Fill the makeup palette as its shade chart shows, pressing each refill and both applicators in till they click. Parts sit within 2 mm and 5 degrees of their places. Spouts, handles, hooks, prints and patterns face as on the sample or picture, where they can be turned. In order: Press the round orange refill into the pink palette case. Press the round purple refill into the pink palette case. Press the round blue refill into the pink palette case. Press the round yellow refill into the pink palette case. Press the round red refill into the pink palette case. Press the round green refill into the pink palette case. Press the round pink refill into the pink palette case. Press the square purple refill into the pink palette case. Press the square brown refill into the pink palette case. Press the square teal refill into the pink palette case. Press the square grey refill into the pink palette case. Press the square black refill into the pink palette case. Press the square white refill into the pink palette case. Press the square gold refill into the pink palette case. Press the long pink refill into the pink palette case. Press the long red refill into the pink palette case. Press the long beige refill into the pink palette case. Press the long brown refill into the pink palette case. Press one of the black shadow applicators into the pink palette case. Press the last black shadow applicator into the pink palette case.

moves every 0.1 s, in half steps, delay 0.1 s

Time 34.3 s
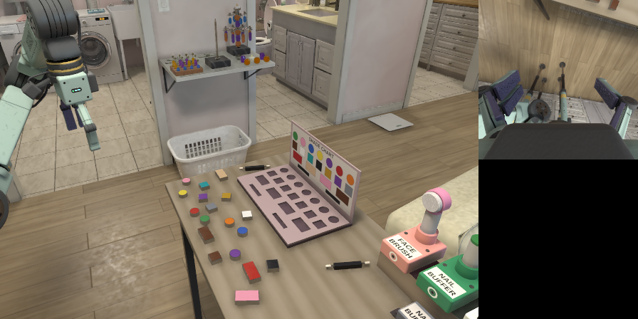C531 R416585419500600500559500419120e361569475

hold
B504498500
B513492500
B525484500
B537477500
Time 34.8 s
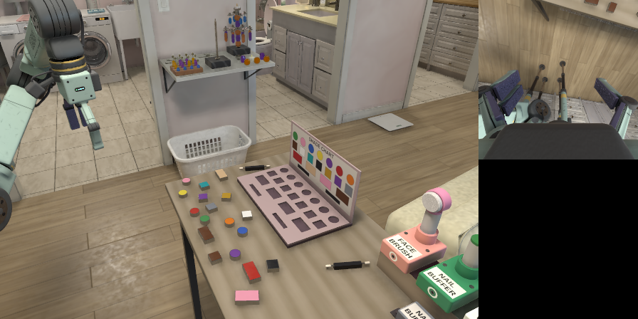C531 R419585419501600500559500419120e363569475

B547471500
B551469501
B552468501
B549470500
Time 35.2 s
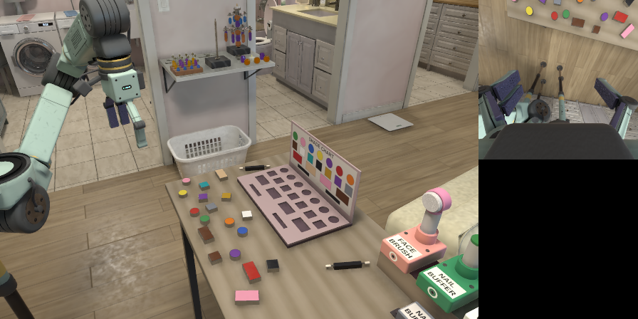C531 R443586421500600500559500419120e384569477

B543473500
B533480500
B521487500
B509495500
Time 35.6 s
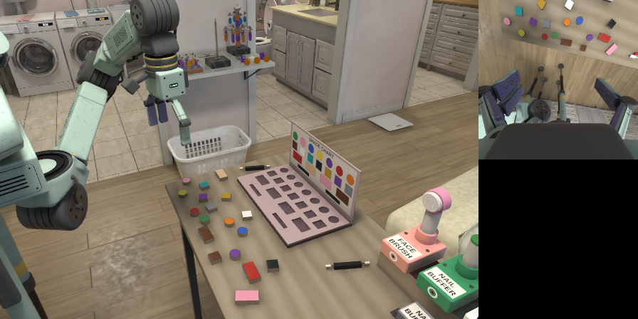C531 R463586422500600500559500419120e406569478

hold
hold
hold
hold
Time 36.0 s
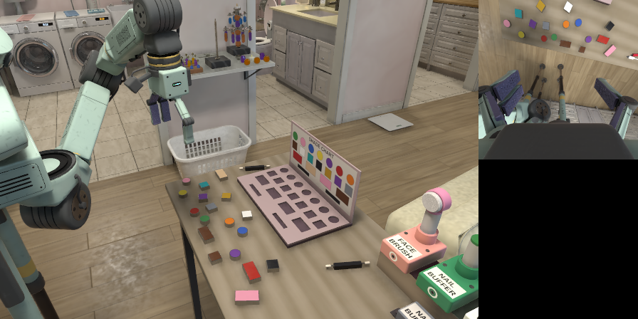C531 R463585423500600500559500419120e408569479

hold
hold
R512506493502498496500
R523512487506498492500
R531514485508496490500
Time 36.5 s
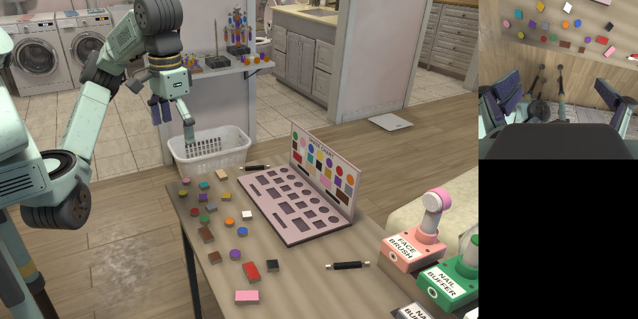C531 R465586422501600501559500419120e409568479

R531514485508496490500
R525510487508496492500
R516506491506498494500
hold
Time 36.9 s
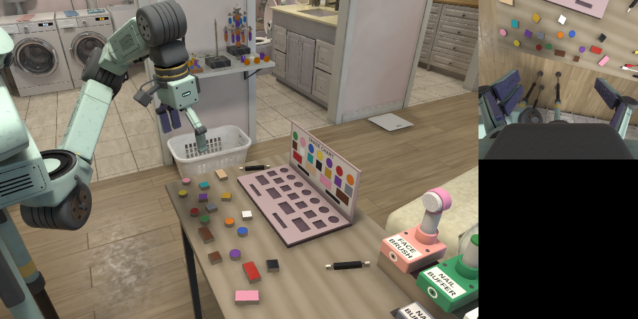C531 R471589419508599507561500421120e411566476

R502502500
hold
hold
R504514504500500498460
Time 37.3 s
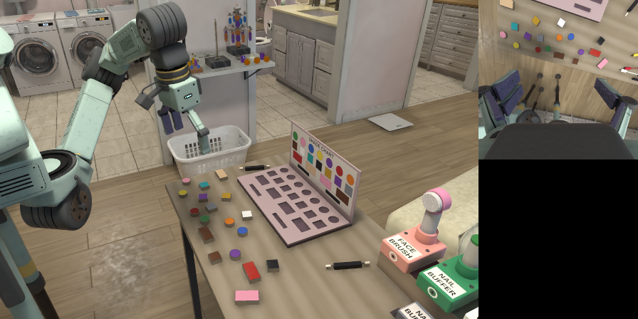C531 R472589419509599508561500421120e412566476

R510532508500498498460
R517554513500498500460
R523570515500500500460
R527586519500502498460e503536524
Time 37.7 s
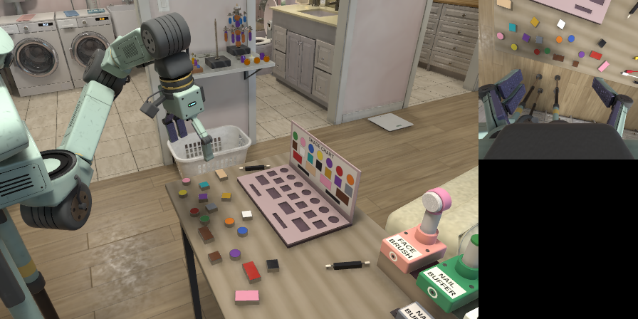C531 R474595420510599508562500422111e412569478

R529594521500500498460e501538524
R529596523500500498460e505540522
R531598523502500498460
R531598523502500498465
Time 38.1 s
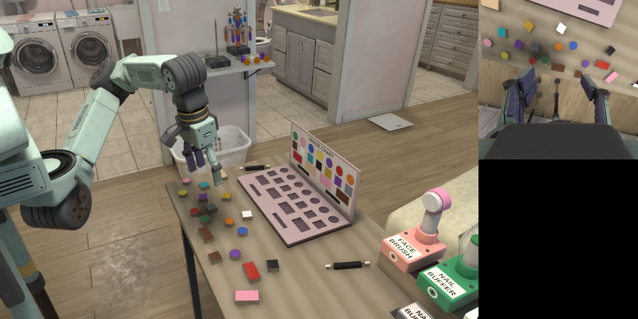C531 R480615424510599508562500421075e413577483

R529594521
R527588519
R525578517
R521560515
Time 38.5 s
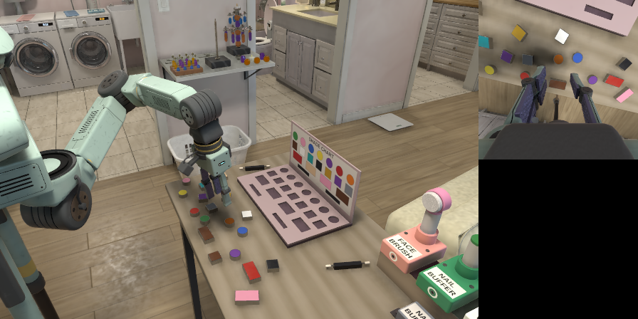C531 R486635429511599509562500421040e416586487

R515542511
R510530508502500498500
R506524504
hold
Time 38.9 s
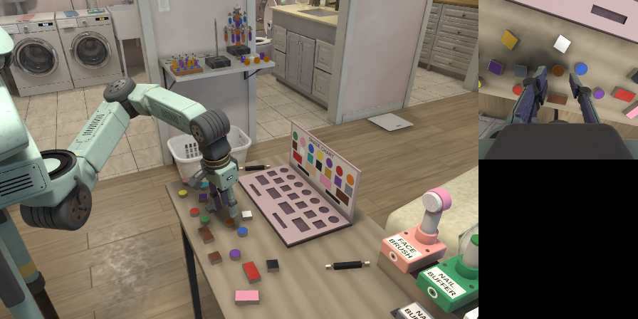C531 R490646431511599509562500421040e417590488

R500504500
hold
hold
R500514500
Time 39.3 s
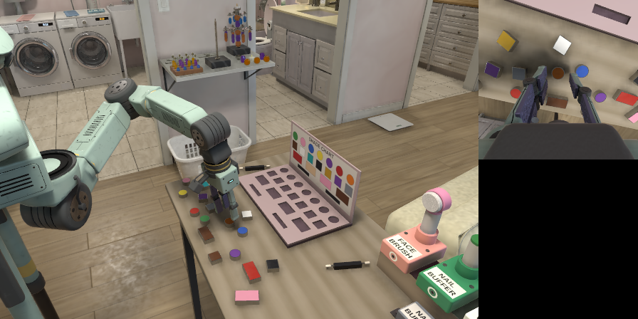C531 R490647432512599509562500421040e418591489

R500528500
R500528500
R500520500
R500516498
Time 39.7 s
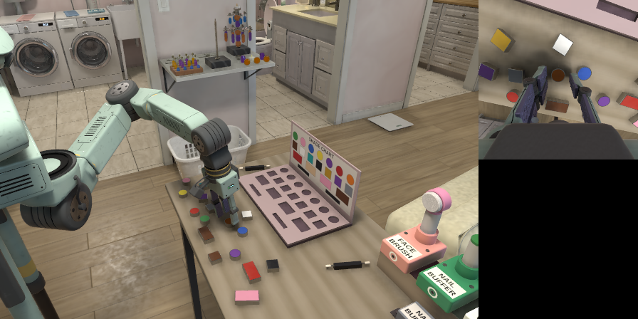C531 R490652432512599509562500421040e418593489

R500514498500500500474
R500508500
R500504502
hold
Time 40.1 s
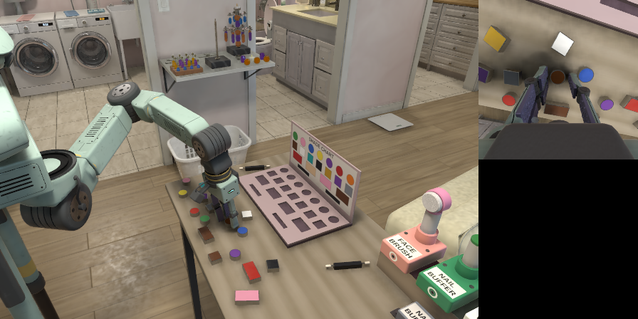C531 R490654431512599509562500421034e418594489

hold
hold
hold
R500484500
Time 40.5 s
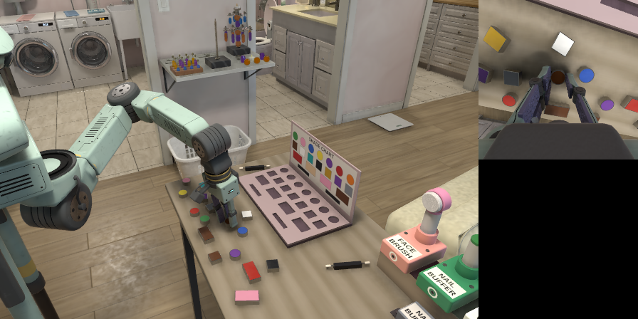C531 R490655432512599509562500421026e418594489

R502466500
R514456499500502500500
R530458499500506500500
R550466498500508500500
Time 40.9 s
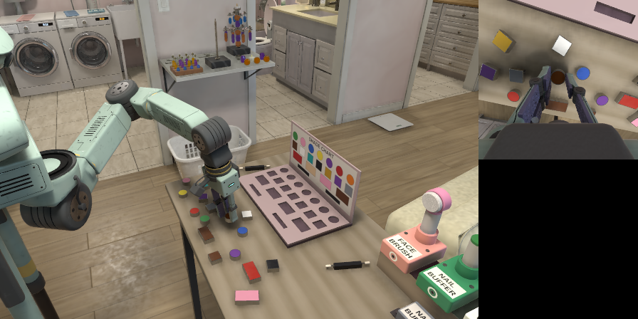C531 R491649432512599509561500421026e418592489

R570474497500508500500
R586486498500508500500
R596496498500508498500
R602502498500510498500
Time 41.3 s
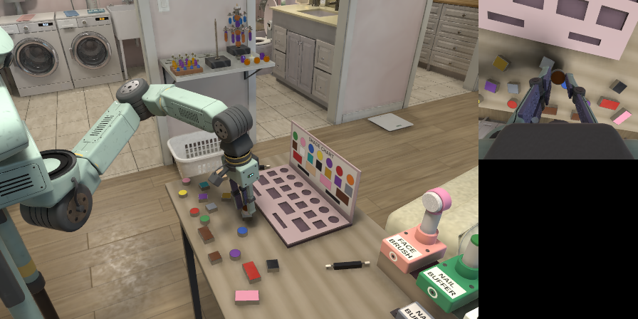C531 R502643431512599508557500418026e429590484

R604502498500510498500
R604502498502510498500
R602500498502508498500
R604500498500508498500
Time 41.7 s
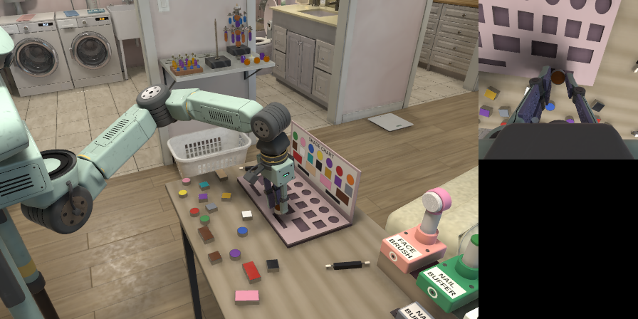C531 R524643431512599507552500414026e444592477

R600502498500510496500
R592504498502510496500
R582506498502508498500
R570512497500508498500
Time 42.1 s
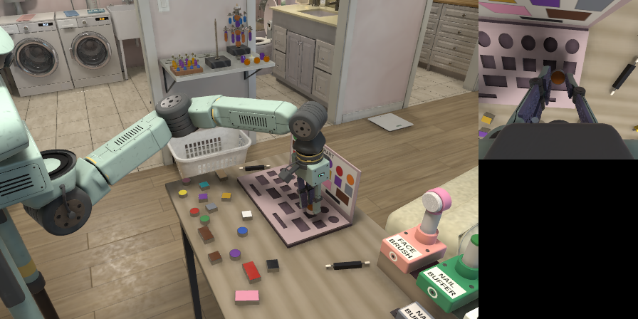C531 R547643430512599506545500411026e459595465

R554522498500508498500
R536524500502506498500
R520524501502504498500
R508514500
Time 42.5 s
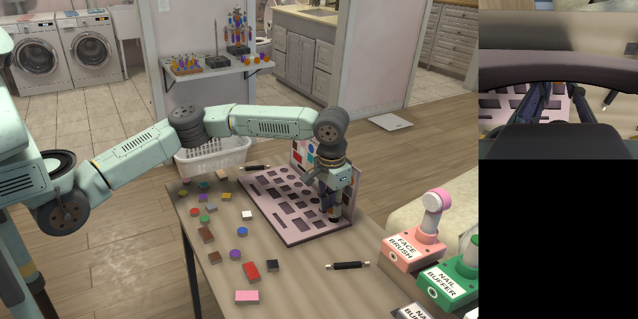C531 R559647430513599506540500408026e467599457

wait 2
R500500500
hold
R500502500
R500506500
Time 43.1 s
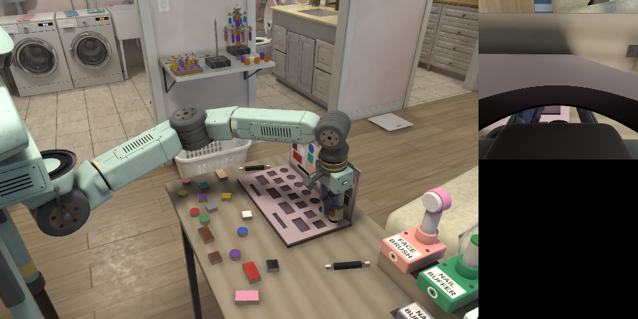C531 R560649430514599506539500408025e467600457

R500510500
R500510500
R500510500
R500512500
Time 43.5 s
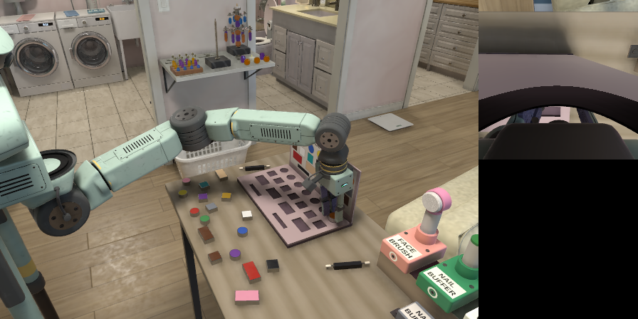C531 R560650430514599506539500408025e467600457

R500516500
R500520500
R500530500
R500538500
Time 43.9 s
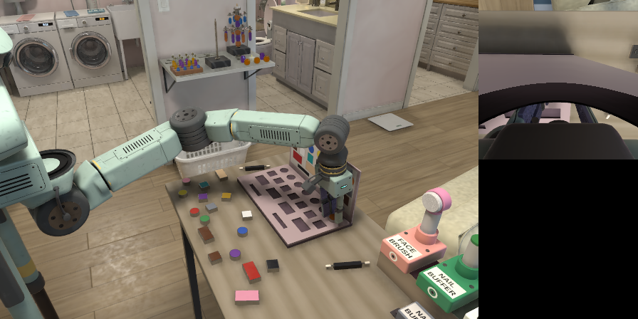C531 R560651430514599506540500408025e467601458

R500544500
hold
hold
R502522500
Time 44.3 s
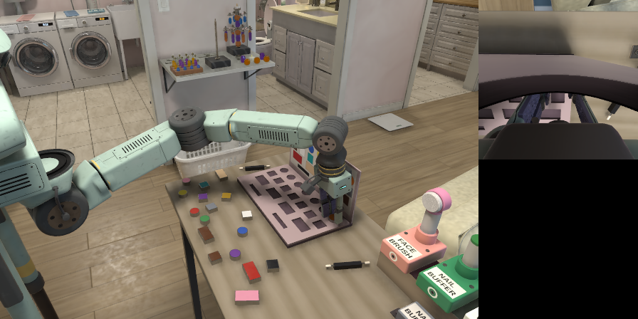C531 R560652430516599507540500408025e467601458

R502504500498502504510
R500500500498502504508
R500500500498500502500
hold
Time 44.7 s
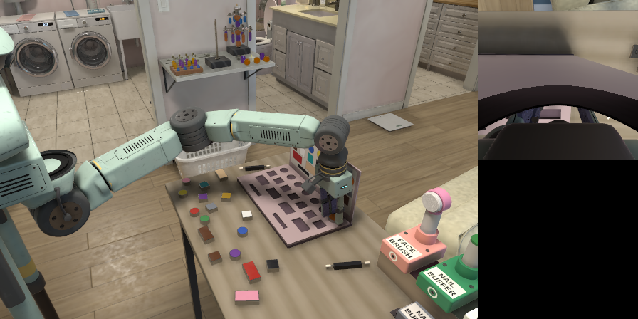C531 R560652430514599506539500408033e467601458

R500496500
R500482500
R498466498
R488460495500504500500
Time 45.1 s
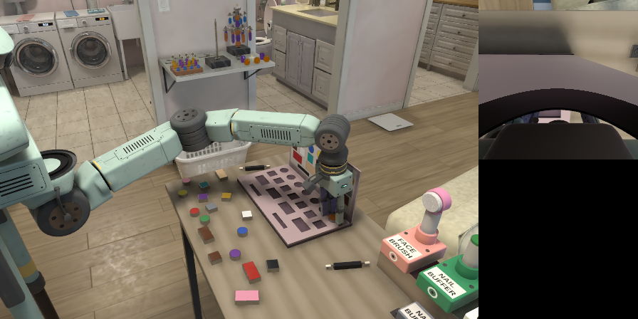C531 R560650430513599505539500408034e467600457

R474462489500510500506
R451478482500514500500
R435492473500516500500
R419500467500518500500
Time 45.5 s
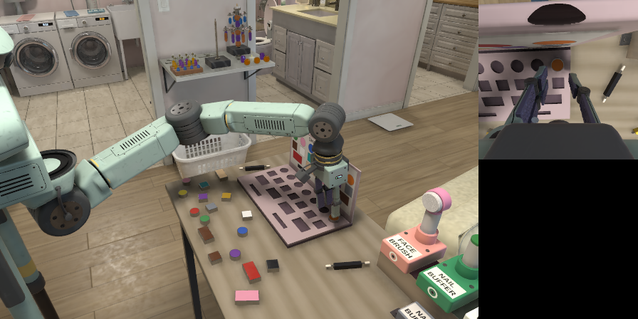C531 R554643427514599505533500406040e464596460

R408500462500520502500
R404500460500518502500
R404502460498518502500
R402502460498518502500
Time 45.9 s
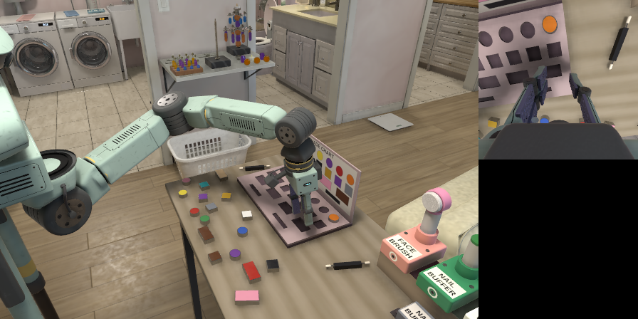C531 R538643421515599504522500402040e454594470

R402502460498518502500
R402502458500518502500
R402504460500520502500
R412508464500520502500
